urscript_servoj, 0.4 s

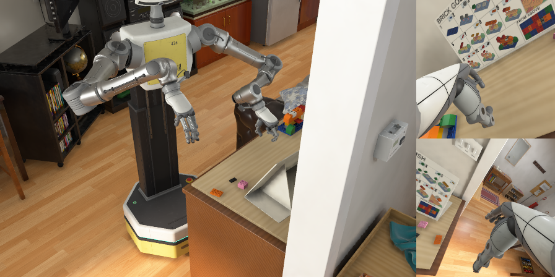R joints 71 59 -40 99 -117 91 -133, 660 -200 357, 0 0 -100, 100 0 0, 104, tips 9 -10 133, 25 112 135, 7 113 135, -11 113 131. L joints 28 58 -53 129 18 -88 87, 551 282 76, 0 0 -100, -95 -33 0, 33, tips 14 -17 124, 16 -85 126, 7 -47 80, -11 -43 71. Torso joints 802. Base. Camera 1773 -792 1187, -70 43 -57, 53 85 -2
servoj([1.2460, 1.0246, -0.7041, 1.7211, -2.0468, 1.5803, -2.3179]) # right
rq_move(0) # right
set_thumb([0.009, -0.010, 0.133]) # right
set_index([0.025, 0.112, 0.135]) # right
set_middle([0.007, 0.113, 0.135]) # right
set_ring([-0.011, 0.113, 0.131]) # right
servoj([0.4877, 1.0092, -0.9331, 2.2440, 0.3111, -1.5390, 1.5217]) # left
rq_move(175) # left
set_thumb([0.014, -0.017, 0.124]) # left
set_index([0.016, -0.085, 0.126]) # left
set_middle([0.007, -0.047, 0.080]) # left
set_ring([-0.011, -0.043, 0.071]) # left
set_torso([0.802])
set_base([0.000, 0.000, 0.0000])

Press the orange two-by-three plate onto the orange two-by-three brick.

servoj([1.2441, 1.0259, -0.7031, 1.7237, -2.0462, 1.5791, -2.3167]) # right
servoj([0.6845, 0.7148, -1.0158, 2.1034, 0.3073, -1.7627, 1.5841]) # left
rq_move(183) # left
set_thumb([0.014, -0.019, 0.124]) # left
set_index([0.016, -0.081, 0.124]) # left
set_middle([0.007, -0.047, 0.079]) # left
set_ring([-0.011, -0.043, 0.072]) # left
set_base([0.000, 0.000, 0.0001])
